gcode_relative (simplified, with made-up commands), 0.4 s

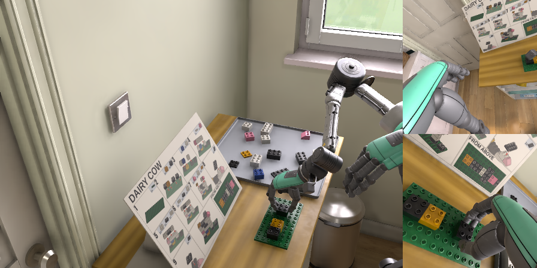R 470 -187 31, 0 -1 -100, 88 -48 1, 27, tips 14 23 124, 24 65 126, 7 66 125, -10 42 56, -22 41 51. L 349 95 346, 0 0 -100, -100 0 0, 96, tips 15 12 123, 21 -106 124, 4 -106 125, -13 -107 122, -28 -104 102. Base. Camera 691 751 909, 1 -84 -54, -100 2 -5

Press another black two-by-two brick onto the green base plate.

T1 G91 G1 X0.3 Y0.1 Z-6.7 A0.0 B0.0 C0.0 S11.3
T1 M100 (thumb) 2.4 9.7 -3.5
T1 M100 (index) 0.0 -4.8 -1.3
T1 M100 (middle) -0.4 -5.5 -1.7
